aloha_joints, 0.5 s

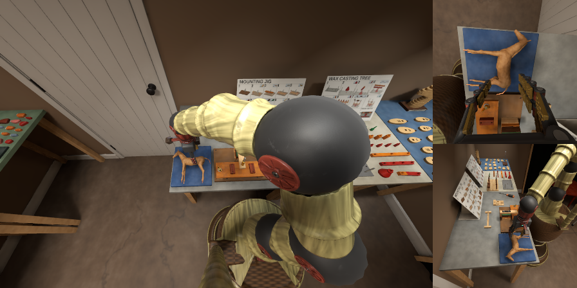R joints -43 -3 31 105 -6 46 129, 391 308 131, 7 -3 -100, 99 13 6, 70. Torso joints 179. Base. Head 0 58. Camera 44 196 805, 52 0 -85, 0 -100 0
[-0.745, -0.049, 0.538, 1.831, -0.098, 0.794, 2.252, 0.53, 0.179, 0.000, 0.000, 0.000, -0.003, 1.020]

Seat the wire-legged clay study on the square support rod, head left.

[-0.750, -0.027, 0.555, 1.822, -0.089, 0.752, 2.308, 0.53, 0.179, 0.000, 0.000, 0.000, -0.003, 1.020]
